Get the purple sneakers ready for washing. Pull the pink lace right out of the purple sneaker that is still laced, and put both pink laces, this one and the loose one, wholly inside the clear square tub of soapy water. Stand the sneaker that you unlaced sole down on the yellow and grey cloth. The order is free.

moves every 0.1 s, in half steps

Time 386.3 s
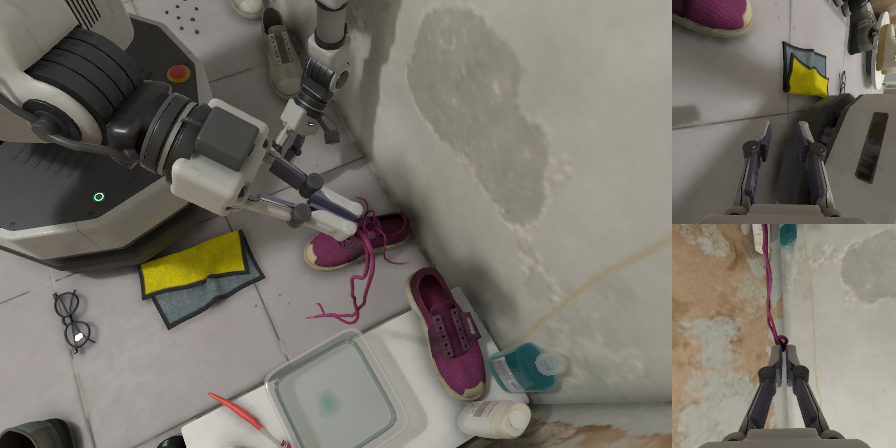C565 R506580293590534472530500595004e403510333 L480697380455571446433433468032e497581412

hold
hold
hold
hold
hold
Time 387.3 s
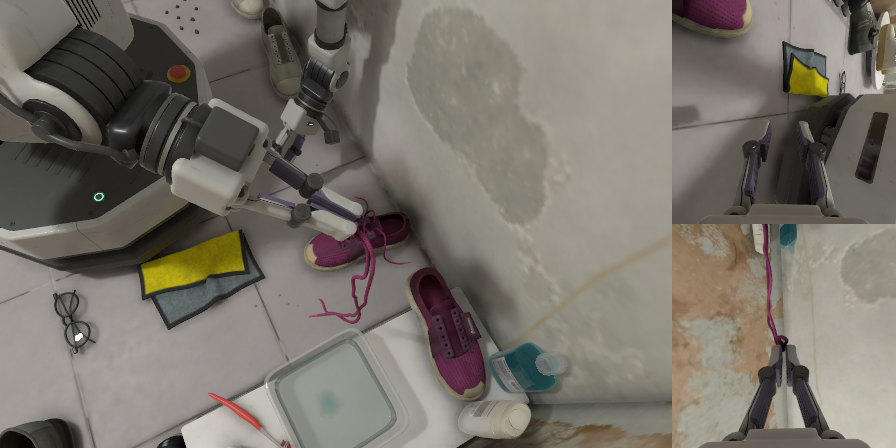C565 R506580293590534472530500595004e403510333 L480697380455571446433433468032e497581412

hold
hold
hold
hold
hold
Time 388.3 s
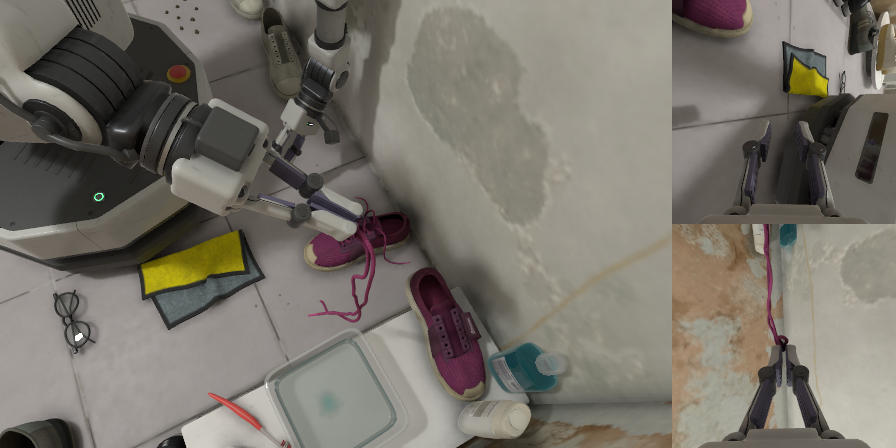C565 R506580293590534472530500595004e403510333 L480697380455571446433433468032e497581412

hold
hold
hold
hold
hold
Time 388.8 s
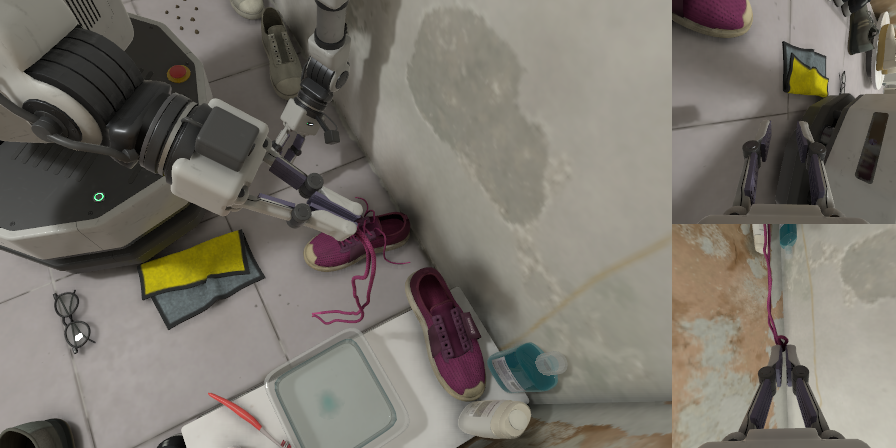C565 R506580293590534472530500595004e403510333 L480697380455571446433433468032e497581412

hold
hold
hold
hold
hold
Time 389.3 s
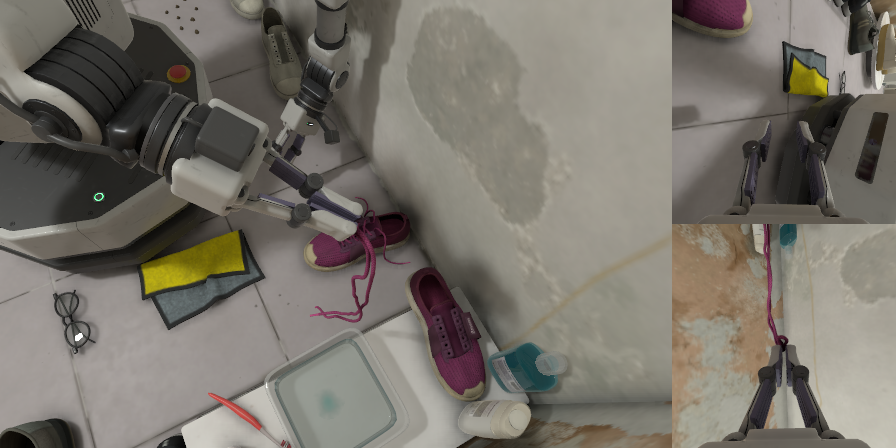C565 R506580293590534472530500595004e403510333 L480697380455571446433433468032e497581412

hold
hold
hold
hold
hold
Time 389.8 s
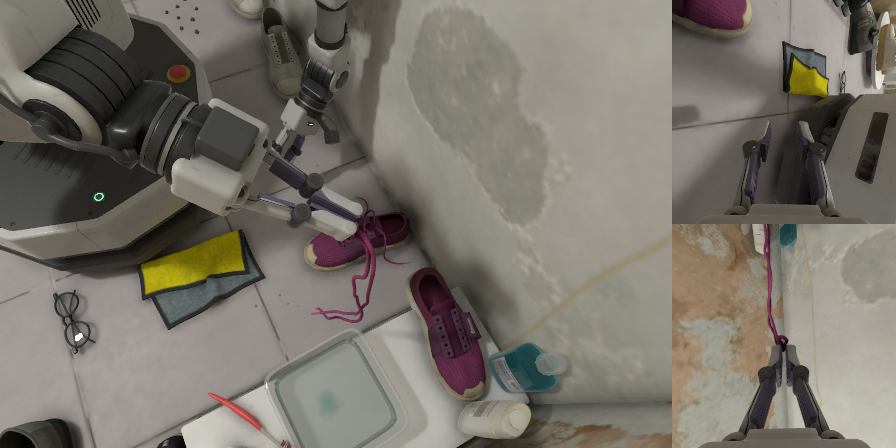C565 R506580293590534472530500595004e403510333 L480697380455571446433433468032e497581412

R500494479500502500500
R501490457500506500500
R502490448500508500500
R502490448499508502500
R502490448501508503500
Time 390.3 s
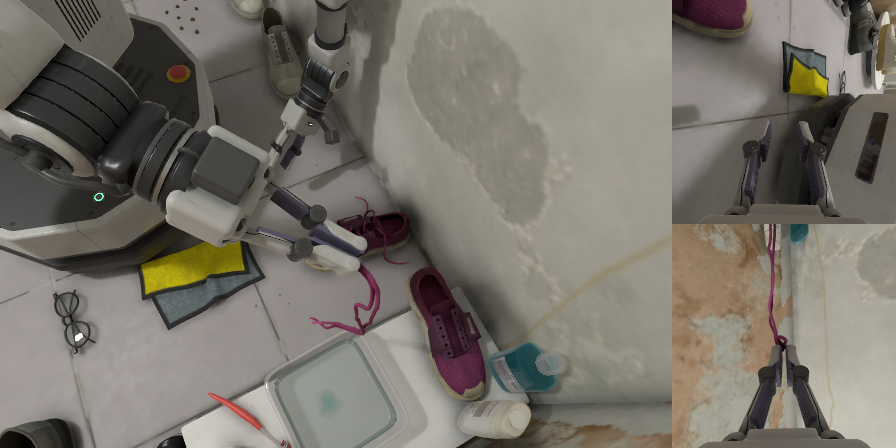C565 R507579285588535468534500594004e401509321 L480697380455571446433433468032e497581412

R502488448502508501500
R502488448500508500500
R503490449499508502500
R502498451499510502500
R501510453501510503500
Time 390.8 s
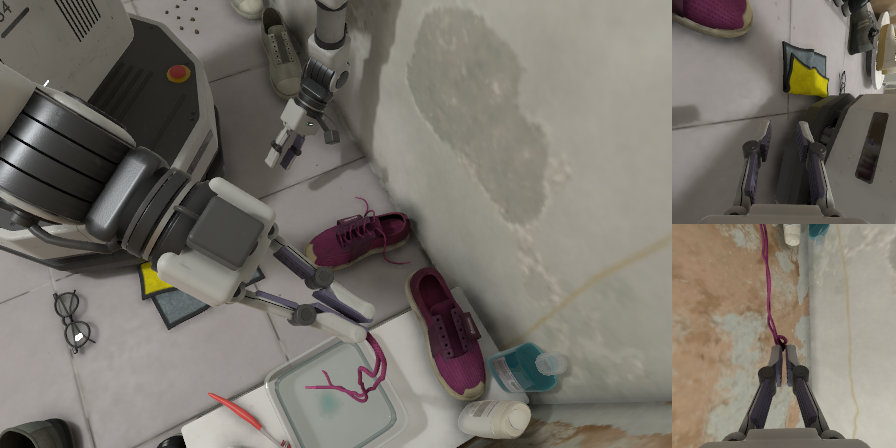C565 R508577270585537462540500591004e399511308 L480697380455571446433433468032e497581412

R502532464501506503500
R501554478502502505500
R500568491503502506500
R499574497503502506500
R500576500503500506500
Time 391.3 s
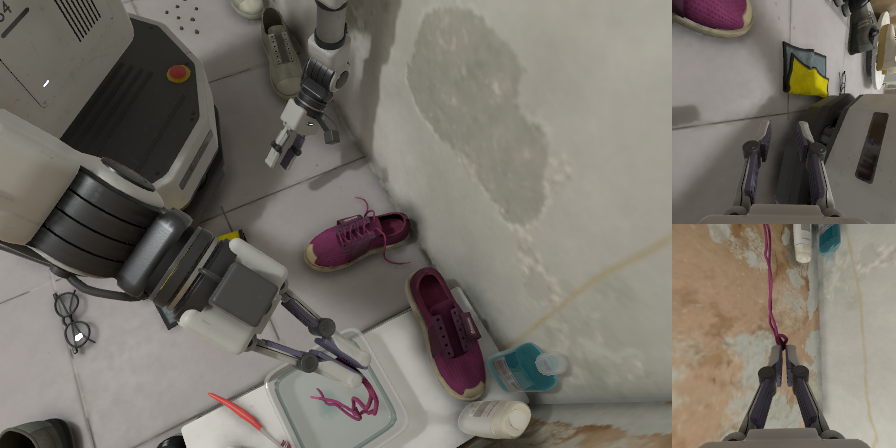C565 R508591265582542460543500590004e406515300 L480697380455571446433433468032e497580412

R500576500503500506500
R498574499503500506500
R498576499503500506500
R498582499503500506500
R498590499504500509500
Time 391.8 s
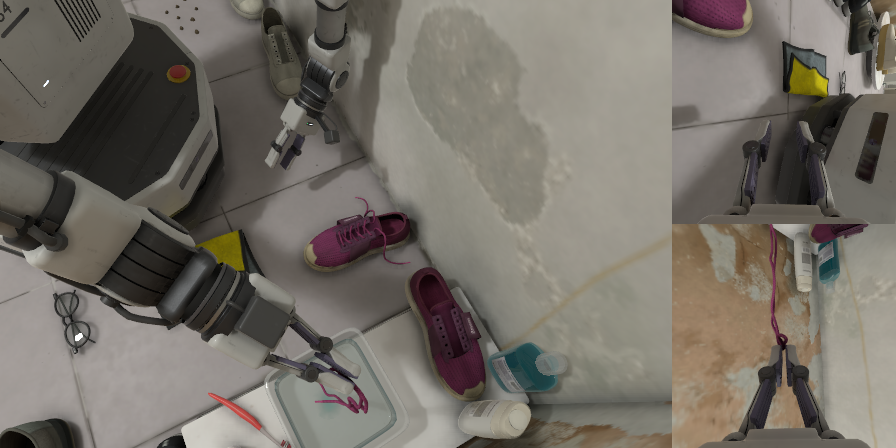C565 R508612264579548462543500590004e418523294 L480697380455571446433433468032e496580412

R498592499504500509500
R498594499504500509500
R498594499504500509500
R498592499504498509500
R497594498506500510500
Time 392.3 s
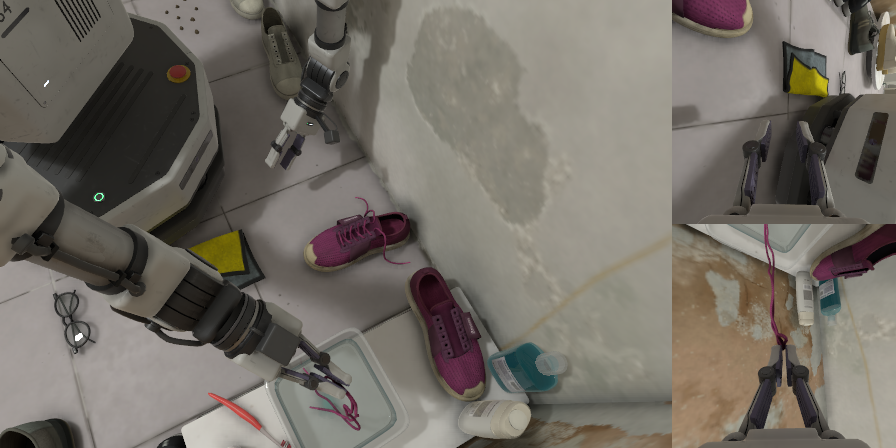C565 R508637264575555464543500590004e432536289 L480697380455571446433433468032e496580412

R497594498504500509500
R498588499504500509500
R498584499504500509500
R501578498504500509500
R502578497504500509500
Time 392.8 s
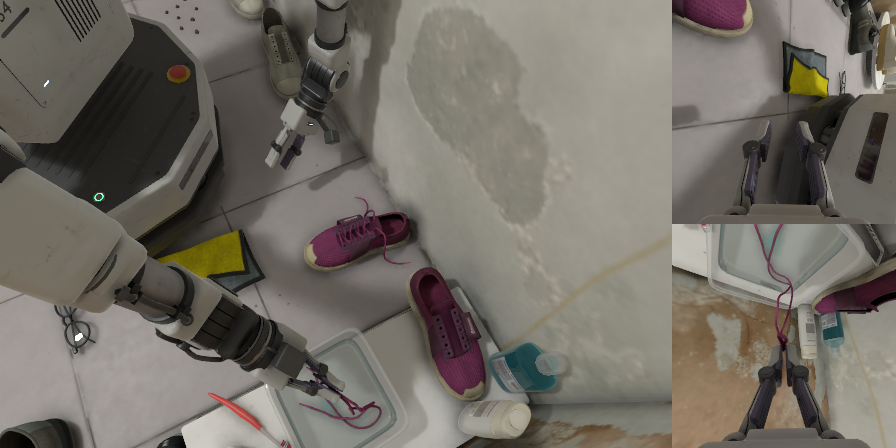C565 R508660263570563466543500590004e443552286 L480697380455571446433433468032e496580412

R502574497504500509500
R500572496505500507500
R500574496505500507500
R500572496505500507500
R502566497502500508500
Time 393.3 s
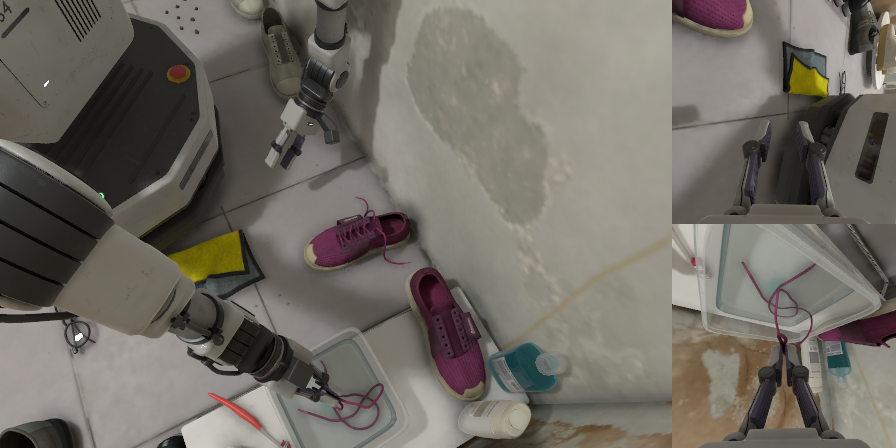C565 R508681262565569469543499590004e450567284 L480697380455571446433433468032e496580412

R502552497502500505500
R501530498
hold
hold
hold
hold
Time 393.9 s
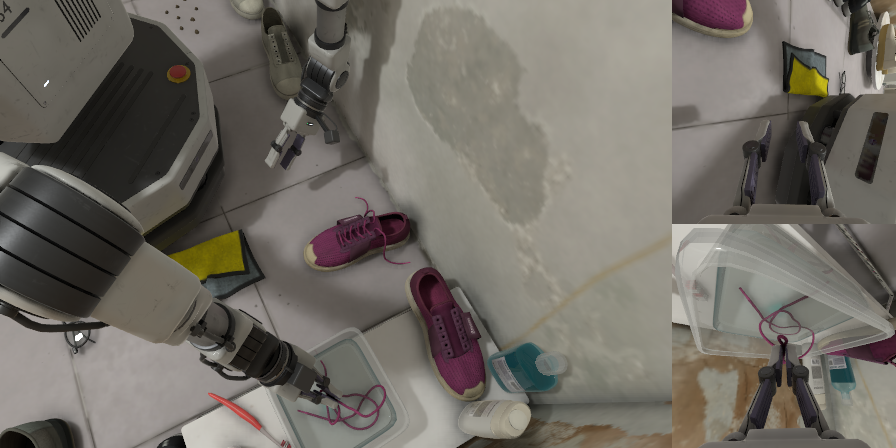C565 R509688261563571470543500590004e452574284 L480697380455571446433433468032e497580412

R499498502500500500530
hold
hold
hold
hold
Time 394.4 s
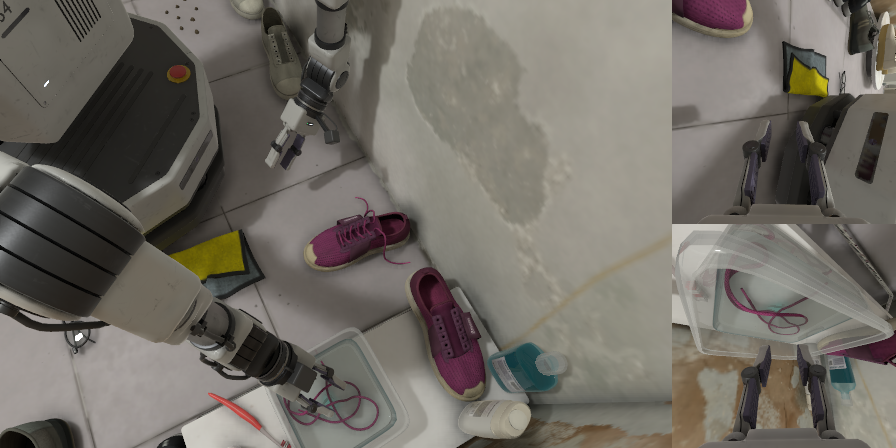C565 R509688261563571470543500590034e452574284 L480697380455571446433433468032e497580412

hold
hold
hold
hold
R497476517502500501500
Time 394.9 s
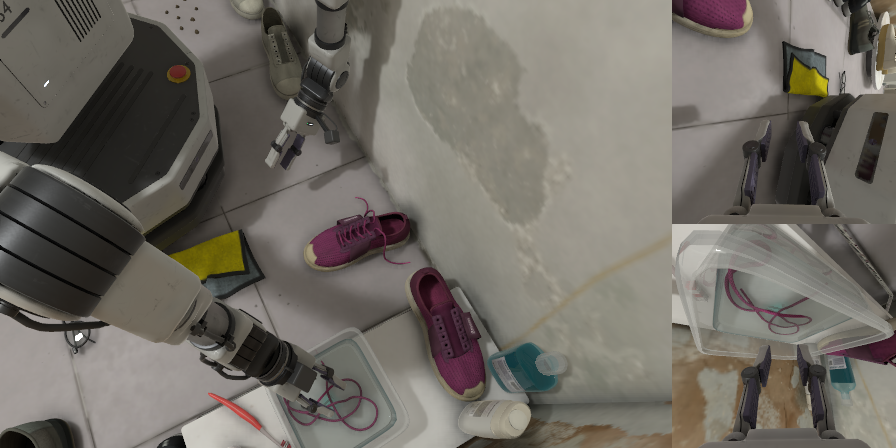C565 R509688261563571470543500590034e452574284 L480697380455571446433433468032e497580412

R496452535
R490430550
R483422559498500503500
R476416567497498510500
R475422569494498515500
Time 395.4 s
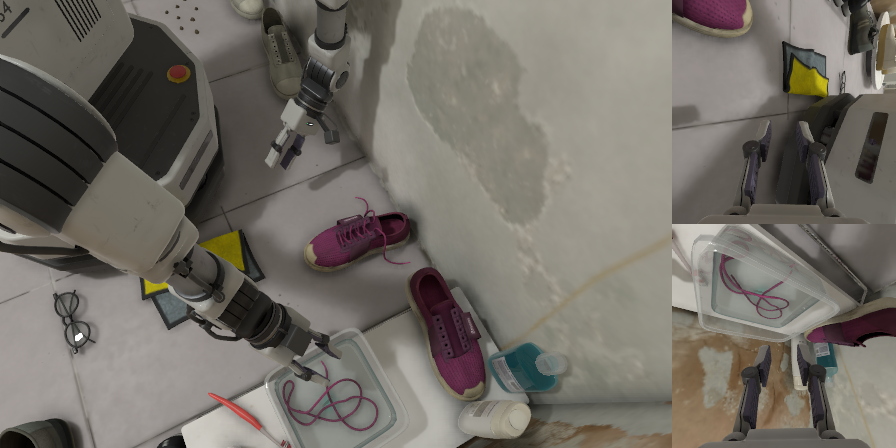C565 R505672274561573469543502590034e450556297 L480697380455571446433433468032e497580412

R490456566493494524500
R512496564495490529500
R533532567501484531500
R549552571507480529500
R556560571512478523500
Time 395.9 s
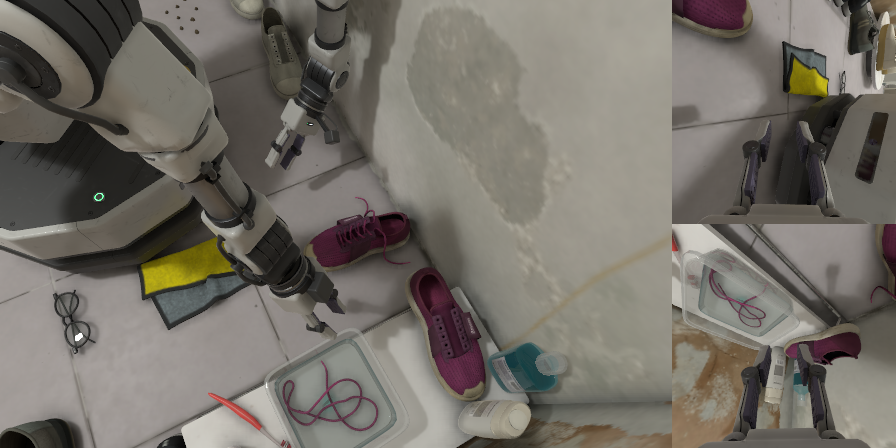C565 R508670290547584472534513593034e454554318 L480697380455571446433433468032e497580412

R555558570513476517500
R539542552512482511500
R525524533508490507500
R517512519505494503500
R515512518505494503500
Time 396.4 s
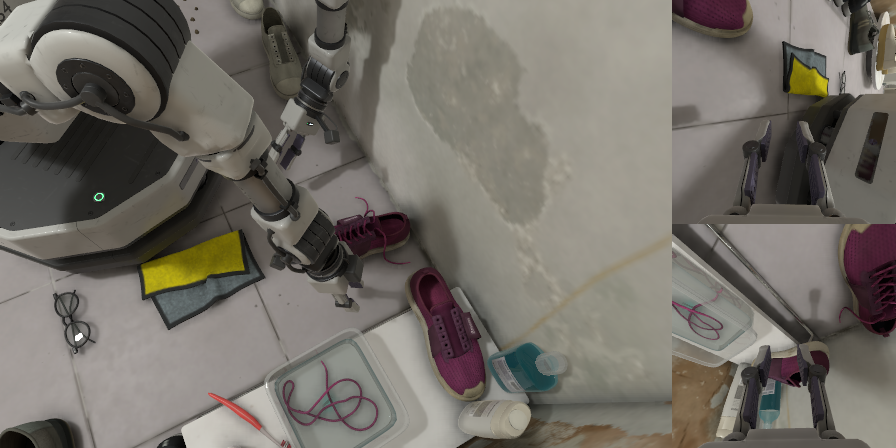C565 R518682304539591486518507598034e459564322 L480697380455571446433433468032e496580412

R514512520506492501500
R513512521506492501500
R512512520504492500500
R512514523506492501500
R522524542512488502500
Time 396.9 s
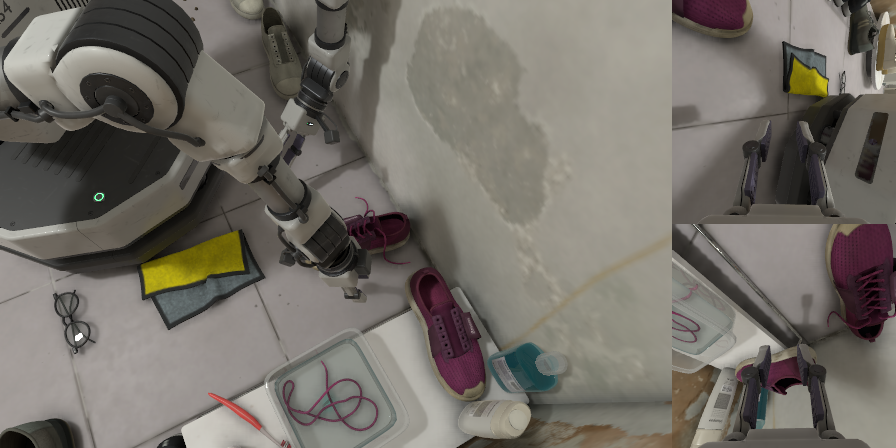C565 R522686309537593492512503599034e461568323 L480697380455571446433433468032e497580412

R532538569518480505500
R538546588520474505500
R537544597523472504500
R535538600527470501500
R532532598525470500500
